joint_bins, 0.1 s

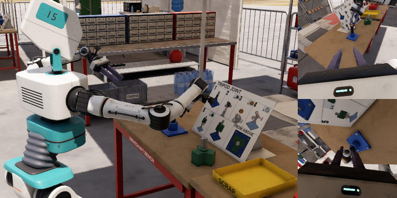R joints 71 69 -56 76 -65 78 79, 559 -366 124, 35 60 -72, -86 -10 -50, 34. L joints 93 53 -77 99 -56 54 -36, 522 66 229, 21 -82 -53, -97 -25 -1, 48. Torso joints 270. Base. Camera -833 -1342 743, 72 62 -31, 66 -76 0

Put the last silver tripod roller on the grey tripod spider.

128 128 128 129 128 127 129 0 128 128 128 128 128 128 128 95 128 128 128 128
